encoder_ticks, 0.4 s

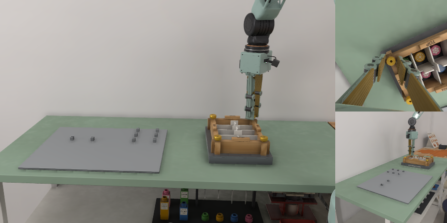R joints 32 25 119 0 36 -37, 566 -333 104, 0 0 -100, -10 100 0, 35. Torso joints 22. Base. Camera -93 950 530, 62 -73 -29, -76 -65 0
2411,2336,3401,2048,2454,1622,35,22,0,0,2048

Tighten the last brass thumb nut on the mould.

2411,2336,3400,2050,2455,1202,35,22,0,0,2048
